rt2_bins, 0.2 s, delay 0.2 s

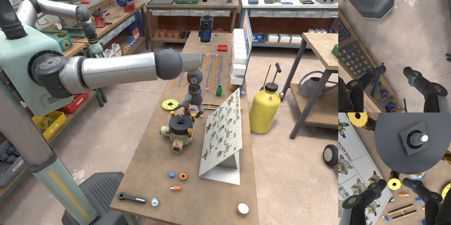R 574 -400 155, -1 0 -100, -17 99 0, 30, tips 0 -25 145, 23 102 129, 0 23 147, -23 101 131. L 455 302 285, 0 1 -100, -1 100 1, 32, tips 0 26 145, 23 -103 129, 0 -24 147, -23 -100 131. Base. Camera -65 -874 857, 53 54 -65, 69 -72 -5

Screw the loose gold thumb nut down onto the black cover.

0 128 128 128 128 128 128 241 128 139 122 128 124 131 128 110 119 128 126 130 128 128 128 128 128 128 189 128 128 128 128 128 128 128 128 128 128 128 128 128 128 128
